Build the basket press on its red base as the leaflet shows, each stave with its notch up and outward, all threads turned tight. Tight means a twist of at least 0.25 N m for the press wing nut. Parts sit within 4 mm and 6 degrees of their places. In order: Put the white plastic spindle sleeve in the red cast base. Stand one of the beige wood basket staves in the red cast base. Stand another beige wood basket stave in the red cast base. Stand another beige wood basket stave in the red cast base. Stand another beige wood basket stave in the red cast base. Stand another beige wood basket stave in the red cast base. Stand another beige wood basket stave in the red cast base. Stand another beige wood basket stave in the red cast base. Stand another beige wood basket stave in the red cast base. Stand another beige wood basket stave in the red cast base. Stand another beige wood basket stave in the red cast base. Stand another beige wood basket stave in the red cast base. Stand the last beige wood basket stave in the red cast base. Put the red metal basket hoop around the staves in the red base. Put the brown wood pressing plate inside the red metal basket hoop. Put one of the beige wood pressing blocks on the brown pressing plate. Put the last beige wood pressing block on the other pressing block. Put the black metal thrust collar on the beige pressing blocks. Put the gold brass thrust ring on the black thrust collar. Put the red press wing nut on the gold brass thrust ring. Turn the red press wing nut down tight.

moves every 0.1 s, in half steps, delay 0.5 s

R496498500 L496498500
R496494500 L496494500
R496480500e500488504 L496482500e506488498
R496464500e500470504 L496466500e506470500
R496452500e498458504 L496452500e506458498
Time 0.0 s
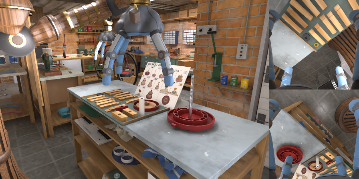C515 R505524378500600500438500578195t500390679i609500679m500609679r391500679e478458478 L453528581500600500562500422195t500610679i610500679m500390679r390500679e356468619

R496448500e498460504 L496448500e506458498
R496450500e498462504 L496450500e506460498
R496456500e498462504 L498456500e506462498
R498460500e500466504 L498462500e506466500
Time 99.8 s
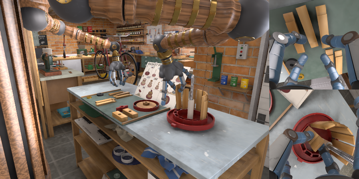C515 R559566488538588529561500421008t500486678i619500676m500514678r373500673e573488373 L464588599503600498597496477055t500538679i538500679m500463679r463500679e367478577

hold
L500498498
hold
hold
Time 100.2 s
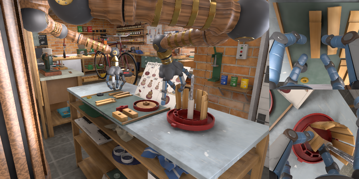C515 R559566489538588529561500420008t500486678i619500676m500514678r373500673e573488373 L460594605500600499599500486055t500538679i538500679m500463679r463500679e368481577

L502496498
hold
R500498496
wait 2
R500504496502500500500 L498510496
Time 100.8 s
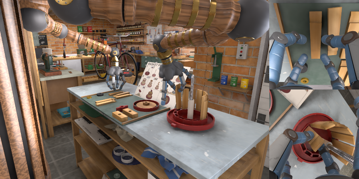C515 R559566488538588529561500421008t500486678i619500676m500514678r373500673e573488373 L461593605500600500599500486055t500538679i538500679m500463679r463500679e369481577

R502512496 L498524496502498498500
R502514496 L498530494
R500510496 L498528496
R496506494 L500520496500500500500
R494502492500500502500 L498512496
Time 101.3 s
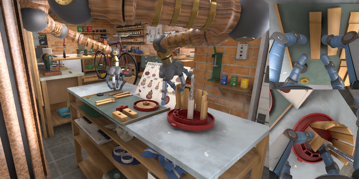C515 R559566488538588529561500421008t500486678i619500676m500514678r373500673e573489373 L461593605500600500599500486055t500538679i538500679m500463679r463500679e369482577

R500502496496500506500 L498508498
R508504504492500510500 L496508500
R516506510490500514500 L498508500
R520508512490500516500 L498506500t500497500i498500500m500503500r503500500
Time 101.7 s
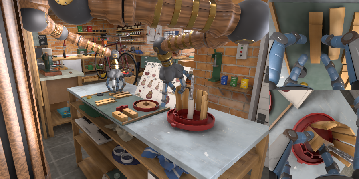C515 R560569488538587530561501421008t500486678i619500676m500514678r373500673e573490372 L461601605500600500599500487055t500538679i538500679m500463679r463500679e369486577

R514512510492500512500 Lt500491500i492500500m500508500r509500500
R508514504496500506500 Lt500487500i488500500m500512500r512500500
R504514500 L498500498t500495500i492500500m500507500r508500500
R500512498 Lt500497497i494501496m499506496r506499496
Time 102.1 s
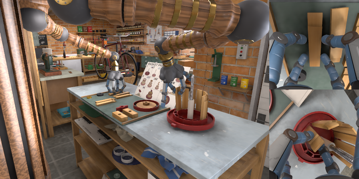C515 R560570489533591526561501420008t500486678i619500676m500514678r373500672e573489374 L460603605500600500599500487055t500538679i538500679m500463679r463500679e370487577

Lt500492494i487502492m499513492r512498492
R500502498 Lt500488492i483502489m499518489r517498489
Lt500488494i485503492m498516492r515497492
Lt500490495i487506494m495513494r513495494
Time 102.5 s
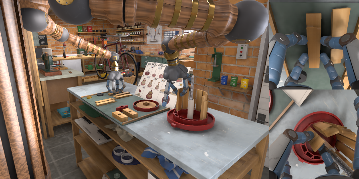C515 R563574491526594521561501420008t500486678i619500676m500514678r373500672e573490377 L460603605500600500599500487044t500531681i533499681m501467680r468501681e370487577

Li489509495m492511495r511493495
Li489510495r511492495
L500496496
Li489512495m491510495r511491495
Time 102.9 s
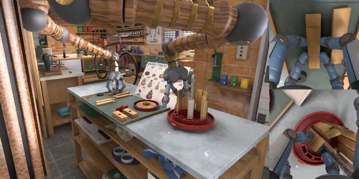C515 R563575491527594522561501420008t500486678i619500676m500514678r373500672e573491377 L460604606500600500599500487039t500530677i529496676m504472676r472503676e370487577

hold
hold
Rt500506497m500491496r499500499 L502460490500502500500i489513495m490510496r512491495
Rt500501500m500499500r499500500 L510424478500506498500
R500498496t500499500m500501500 L526414446498518492500t500490495i488513494m489510495r512490494
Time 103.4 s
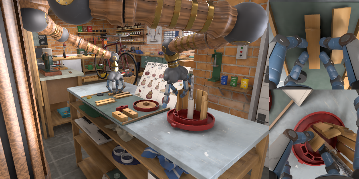C515 R563575491527594522561501420008t500486678i619500676m500514678r373500672e573491377 L460604605500600500599500487037t500530677i529496676m504472676r472503676e370487577

R500494496t500498500m500502500r498500499 L544422412496530488500
R500470498t500498499m500502499 L552428398496536484500i488513494m488511495r512489494
R498436498t500497499m500502499r501500501 L554430396494538482500e490492498
R498396500t500494500i511500494m500506500r493500495 L554434394494536478500m487511495e490504498
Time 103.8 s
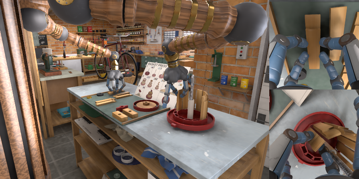C515 R563575491527594521561501420009t500486678i619500676m500515678r375500674e573491376 L461596604501600500599499485038t500530677i529497676m504472676r472503676e368482577

R496370500504500500500t500494501i516500490m500506501r487500491 L554440392494536472500e492506498
R488364500518496498500t500495501i521500486m500505501 L554444390494536468500e482522496
R482364502536490496500i517500487m500503501r492500494 L556442390496536462500t501491496m486512494r512489495e478530494
R468372506540478504500i512500491r495500496 L558446386496534458500e480546492
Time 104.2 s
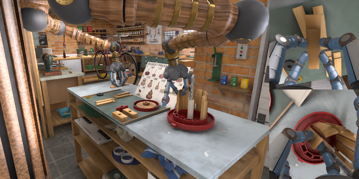C515 R563565491527594522560501420015t500482678i619500676m500517678r373500672e574486376 L474578580514599495589485457038t500529677i530497677m504472677r472502676e364476577

R452382514534466516500i507500494r495500496 L558444388498534456500
R434408528524460526500 L556442392500532454500
R418440540512456534500i501500499r495500496 L552440394500530452500
R400478552500456542500i504500496r495500495e504548558 L550436396502530452500
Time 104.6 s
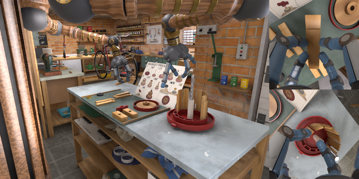C515 R561539492527589535563511423026t500477679i638500664m500523679r363500665e574475368 L485567560533594488572467439038t500529677i530497677m504472677r472502676e360478576

R390504558496460546500i505500496r495500496 L546436400506528452500
R404514548502468536500i504500496 L536446416506520460500
R428512532512478524500r497500497 L524458438504514470500
R460506512510488512500i501500499r496500496 L512476464502508482500
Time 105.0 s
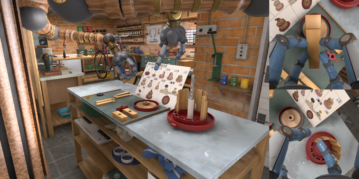C515 R546519498499584554577535447027t500476679i642500661m500523679r359500662e574476361 L498554535557579477541449424038t500530677i530497677m504472677r472503677e356489574

R486500500506496504500 L502490484
Rr497500497 Lt501490495r512487494
L500500498
hold
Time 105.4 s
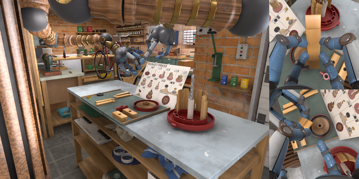C515 R524521509464578551576556468027t500476679i646500657m500523679r357500661e573489374 L507541517574561469511445417038t500530677i530497677m504472677r472503677e356499572

R498500498r497500497
L498500498
R496500496r497500497 L498502498t501490496i487513494
Rr497500497 Lt501490496
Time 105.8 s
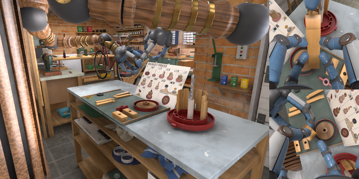C515 R523520509463577552576557469027t500476679i646500657m500523679r359500662e573491374 L507541516574559469510445417038t500530677i530497677m504472677r472502677e356501571

Rr494500495 Lt501490495
R500498498 Lt501490495
Lt501490495
R496504500 Lt502490495
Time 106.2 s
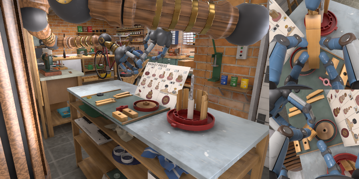C515 R523521509463577552576557469027t500476679i646500657m500523679r360500663e573491374 L507541517574559469510445417038t500530677i530497677m504472677r472502677e356501571

R490514502502500502500 Lt502490495
R482526506 Lt502490495
R472542508 Lt502490495
R470544510t500501500m500499500 Lt502490495
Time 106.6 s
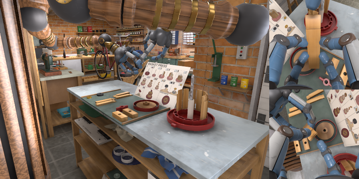C515 R523521509463577552576557469027t500476679i646500657m500523679r355500659e573491374 L507542517574559469510445417038t500530677i530497677m504472677r472502677e356501571

R474536508502502500500t500504498i498500502m500494497r501500500 Lt502490495
R484522502t500502500i499500500m500498500r500500499 Lt502490495
R492510498500500500500t500504500m500496500r499500499 Lt502490495
Rt500503501 Lt502490495
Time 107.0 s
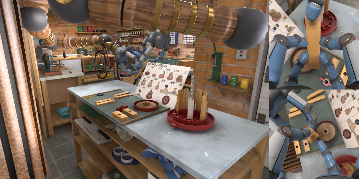C515 R518528511462576553575558470027t500476679i646500657m500523679r354500658e572495375 L507541517574559469510445417038t500530677i530497677m504472677r472502677e356501571

Rt500504500i503500497m500496500 Lt502490495
Rt500505500m500495500 Lt502490495
Rt500505500 Lt502490495
Rt500505500m500495500 Lt502490495
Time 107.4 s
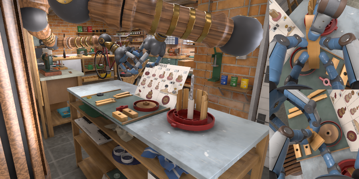C515 R516533513462576553575559470022t500479679i643500660m500520678r355500658e572498377 L507541517574559469510445417038t500530677i530497677m504472677r472502677e356501571

R500498496t500502498m500497498 Lt502490495
Rt500506496i502500498m500489494r504500504 Lt502490495
Rt500511493i498500502m500483489r507500506 Lt502490495
Rt500513492i494500505m500482489r507500506 Lt501495497i493504497m496506497r506496497
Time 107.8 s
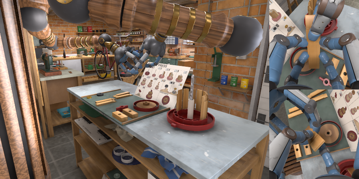C515 R516533513462576553575559470012t500485679i641500662m500516679r354500657e572498377 L507542517574559469510445417038t500530677i530497677m504472677r472502677e356501571

Ri493500505r508500506 Lt500499500i499500500m500501500r501500500
Ri493500505r508500506 Lt500501500i501500500m500499500r499500500
Rt500512493i494500504r508500506 Lt500502500i502501500m499498500r498499500
Ri493500504r508500505 Lt500502500i502501500m498497500r497498500
Ri493500504r508500505 Lt500502500i502501500m498497500r497498500
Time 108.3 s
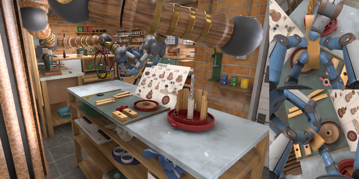C515 R516533513462576553575559470009t500485678i639500664m500514678r358500661e572498377 L507541517574559469510445417038t500530677i530497677m504472677r472502677e356501571

Ri493500504r508500505 Lt500509500i510502501m497489501r489498501
Ri493500504r508500505 Lt500511500i511503501m496487501r487497501
Li508503501m497490501r490498501
Lt500503501m498496501
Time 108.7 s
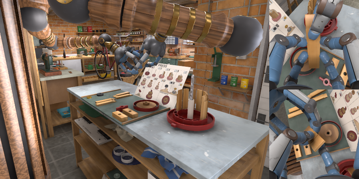C515 R516533513462576553575559470008t500486678i631500669m500514678r367500668e572498377 L507541517574559469510445417043t500532678i532496677m505470677r470504677e356501571

Ri497500501r502500501 Lr499500501
hold
R518510482500502492500 L486494508498498504500t500496500i496500500m499504500r504500500
R552528452498504480500i497500501r501500500 L464486526498496508500t500495500r505500500
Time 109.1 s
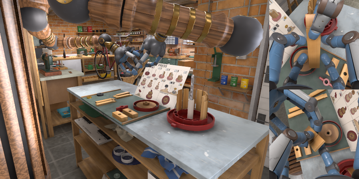C515 R516533513462576553575559470008t500486678i623500674m500514678r376500674e572498377 L507541517574559469510445417062t500542678i541498678m502459678r460501678e356501571

R574544426496506466500 L454504552494488522500m500504500
R580556412494506458500 L462544578490478540500t500498499m500503499r503500499
R582562408492508454500i498500501r503500501e496476428 L472570598488470550500t500494498i492500497m500509497r509500497
R582566412490508452500e494480440 L474578604490466552500t500499500i499500500m500501500r501500500
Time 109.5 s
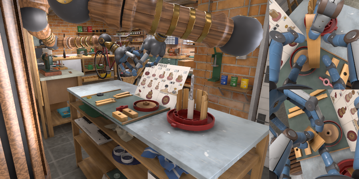C515 R519535510466578553578555469008t500486678i619500676m500514678r380500675e572498375 L505541519573561469512444418063t500541679i541500678m500459679r459500679e355500571

R576568424488506456500 L472576606494464552500t500496499i495500499m500505499r505500499
R568570440490502466500 L466570608498462552500t500503501i503500502m500496502r496500502
R556566456492500474500 L462564608500460550500
R540554472494498482500 L462560606504458548500
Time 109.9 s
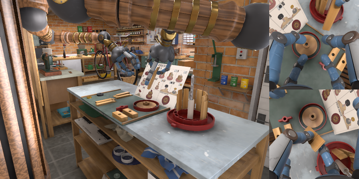C515 R536546494491585551588531464008t500486678i616500677m500514678r381500676e571493358 L497549534561575475537445425054t500537678i538500678m500463678r463500678e352489573

R522532486 L462560606508456544500
R508512494 L460562606508456538500
L460568604508456532500
R498498500500500498500 L460576600508456524500
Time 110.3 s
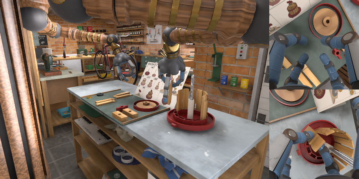C515 R553563480517588545592503461008t500486678i615500677m500514678r383500676e570492348 L488568562531594486578467447054t500537678i537500679m500463678r463500679e363479576

L462570586506460518500
L470556564506468512500
L482534540506480508500
R498498496 L492514514
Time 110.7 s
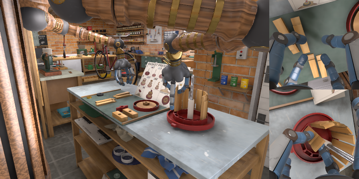C515 R555566479518588545592501461008t500486678i615500677m500514678r383500676e569493347 L480581583510599495595489472056t500538678i537500679m500462679r462500679e374476578

hold
hold
hold
hold
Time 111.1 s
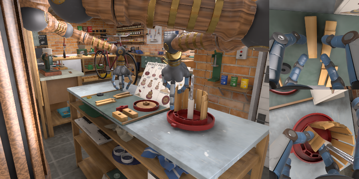C515 R555566479519588545592500462008t500486678i615500677m500514678r383500676e569493347 L473593598500600499600500496056t500538678i537500679m500462679r462500679e379481578

hold
hold
R500498498
hold
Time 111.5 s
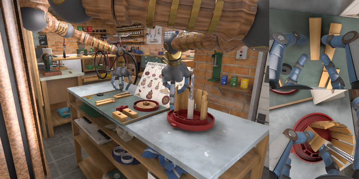C515 R555566479519587545592500461008t500486678i615500677m500514678r383500676e569493347 L473593598500600500600500496056t500538678i537500679m500462679r462500679e379481578

hold
R498498498
R498500498 L500500498
R498506498500502500500 L500512498
R498514498 L498522498
R498514498 L498528498
R498510498 L500528498500498498500
R498506494 L500520496
R496502492498500500500 L498510498
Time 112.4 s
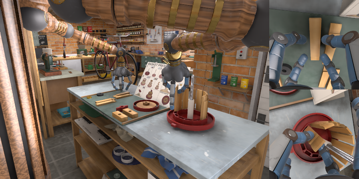C515 R555566479519587545592500461008t500486678i615500677m500514678r383500676e569494347 L473594598500600500600500496056t500538678i537500679m500462679r462500679e380482578

R500502498492500502500 L496508500
R504504508488500504500 L496510500
R508506518484500508500 L496510502
R508508522482500508500 L498506500t500498500i497500500m500502500r503500500
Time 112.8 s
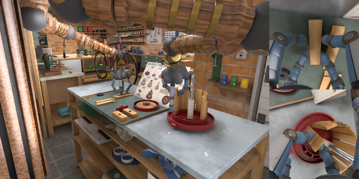C515 R555569479519588544592500461008t500486678i615500677m500514678r383500676e569495347 L473600598500600499600500497056t500538678i537500679m500462679r462500679e380486578

R506512516488500504500 L498502500t500492500i492500500m500508500r508500500
R502514508494500502500 Lt500489500i488500500m500512500r512500500
R500514500 L498500494t500492500i492501500m500508500r508500500
R498512498 Lt500498498i494501497m500505497r506499497
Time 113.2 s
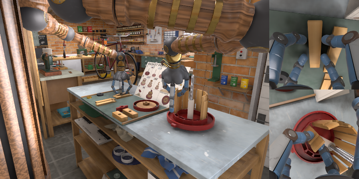C515 R556570479517591538592500461008t500486678i615500677m500514678r383500676e571492354 L473603599500600500600500497056t500538678i537500679m500462679r462500679e380487578

Lt500494495i487501492m499512492r512499492
R500500498 Lt500490493i482502489m498517490r517498490
Li484503491m497515492r515498491
Li487506494m495512495r512495494
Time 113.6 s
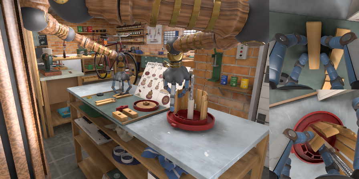C515 R557574483514594531592500461008t500486678i615500677m500514678r383500676e572491361 L473603599500600500600500497045t500532680i533499680m501467680r468501680e380487578

Lr512494494
Li488507495m494511495
L498496498i488508495
L498494498
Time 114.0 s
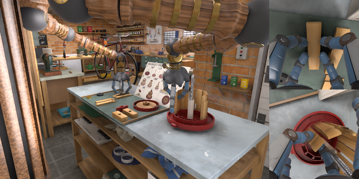C515 R557575483514594531592500461008t500486678i615500677m500514678r383500676e572492360 L473604599500600500600500497040t500531677i529496676m503471676r471503677e380487578

Li487509494m493512495r512493495
hold
Li487510494m492512495r512492495
hold
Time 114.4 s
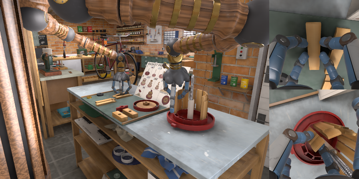C515 R557575483514594531592500461008t500486678i615500677m500514678r383500676e572492360 L473604599501600500600499497041t500531677i529496677m503471677r471503677e380487578

Rt500506497m500491495 L500476496500498498500i487511494r512491494
Rt500499500m500499500 L500436494498494496500
Rm500501500 L502400490492480486500i487512494m491511495
Rt500498500m500502500 L506382480484460470500e414480492
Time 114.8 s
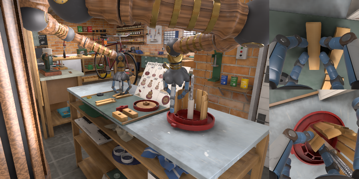C515 R557575483514594531592500461008t500486678i615500677m500514678r383500676e572492360 L472603599501600500600499497041t500531677i529497677m503471677r471503677e380487578

R498484498t500499499m500502499 L506376476474446462500
R496456500t500498500m500503500 L506372472466442462500i487513493m490511494r512490494
R496422500t500494500i513500494m500507500r488500494 L510376464462444464500
R496390500i517500491r481500489e508440504 L516390450460446470500
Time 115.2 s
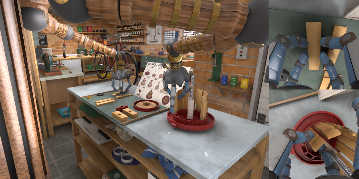C515 R557575483514594531592500461010t500485678i615500677m500514678r383500676e572492360 L473594598504600498600496501041t500531677i529497677m503471677r471503677e374481578

R498372500500500502500t500495501i521500487m500505501r477500486e506434502 L524412434458448476500
R494368502502500508500i519500487r484500489e502438500 L532432416456448482500m489511495r513489494e480514490
R488370508508500518500i514500489r489500491e500456492 L542452400456450486500e478516490
R478376516514498530500i509500493m500501500r495500495e498486484 L548474384458452492500e498514498
